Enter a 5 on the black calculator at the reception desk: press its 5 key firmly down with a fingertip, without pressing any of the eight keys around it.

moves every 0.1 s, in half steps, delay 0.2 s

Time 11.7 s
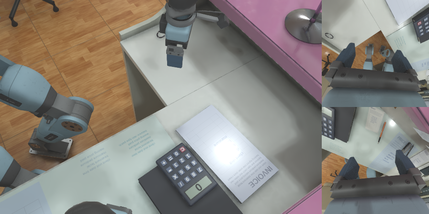C559 R480637260500600500477500403094e393605212 L512646381500600500477500403094e475613473

hold
L503506486499506496500
L506518466499512491500
L510530444498520487500
L513538428498528482500
L516540421497530480500
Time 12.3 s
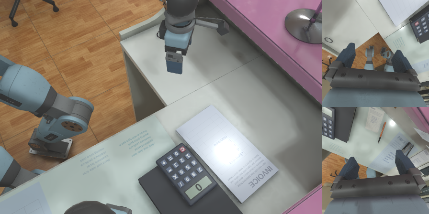C559 R480637260500600500477500403094e393605212 L513649376505600499471501404094e476614471

L517542419497530480500
L517542417495532479500e507510441
L519542418496532477500
L520544420496530477500
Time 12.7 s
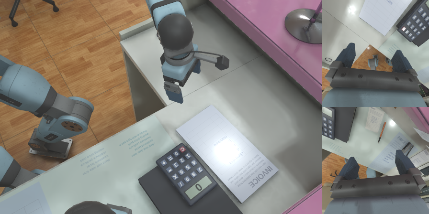C559 R480637260500600500477500403094e393605212 L516658358518598495450505414094e478617458

L520544420497530480500
L524544422497530480500
L526548422496532477500
L525542432497528480500e493514449
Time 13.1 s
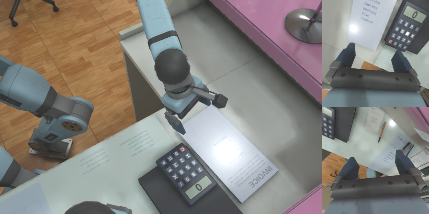C559 R480637260500600500477500403094e393605212 L521668340532594487432513428094e478621444

L521536448497520486500e495506456
L517524466496510492500e494508470
L510514484499504496500e495510483
L504506495
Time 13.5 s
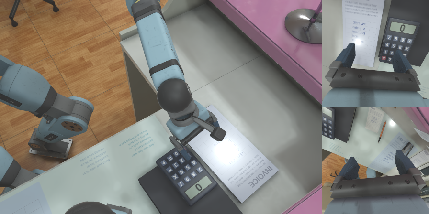C559 R480637260500600500477500403094e393604212 L526677327540589478422520441094e477624432

hold
hold
L503502499
L512514485
L520526475497500501500
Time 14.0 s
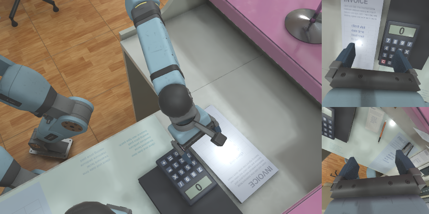C559 R480637260500600500477500403094e393605212 L527678326541589478422521441094e476625430

L516532478
L510532491
L503526497
L500518500
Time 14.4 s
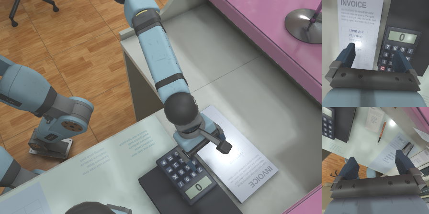C559 R480637260500600500477500403094e393605212 L530683322540589477422520441094e475628424

L498516499
L501514498
L500510500
hold
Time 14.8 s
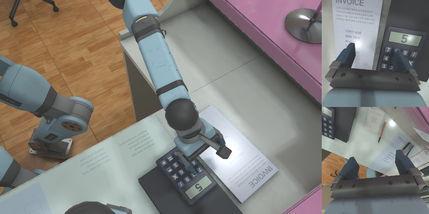C559 R480637260500600500477500403094e393604212 L531687321540589477422520441094e474630423

hold
hold
L500486500
L497462501e511472506
L492434510
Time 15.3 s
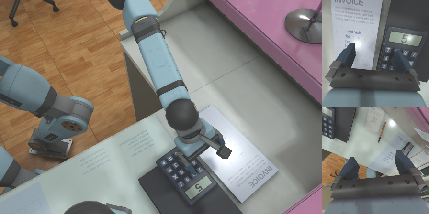C559 R480637260500600500477500403094e393605212 L531687321540589476422519441093e474631423

L485416522
L474414537
L465422549
L465438549
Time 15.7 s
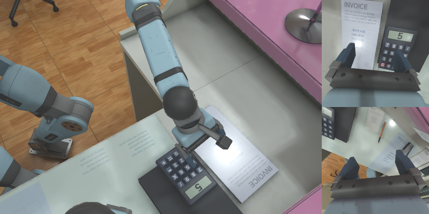C559 R480637260500600500477500403094e393605212 L529674324540588477422520441094e477624428

L470456542
L482476525e504482529
hold
hold
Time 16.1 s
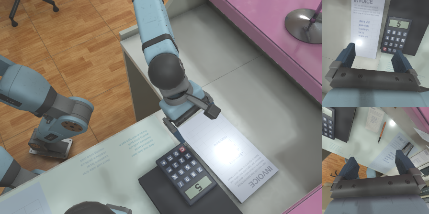C559 R480637260500600500477500403094e393605212 L521660334541588477422520441094e479618442

hold
hold
hold
hold
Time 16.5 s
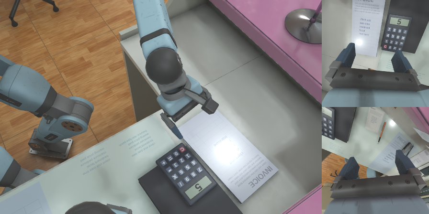C559 R480637260500600500477500403094e393604212 L520659335540589477422520441094e479617443

hold
hold
hold
hold
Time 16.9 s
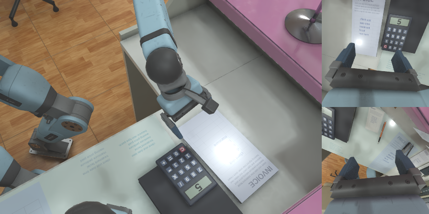C559 R480637260500600500477500403094e393604212 L520659335540589477422520441094e479617443

hold
hold
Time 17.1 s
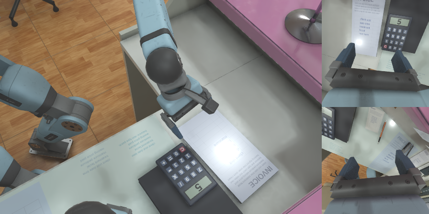C559 R480637260500600500477500403094e393604212 L520659335540589477422520441094e479617443

hold
hold
hold
hold
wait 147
done
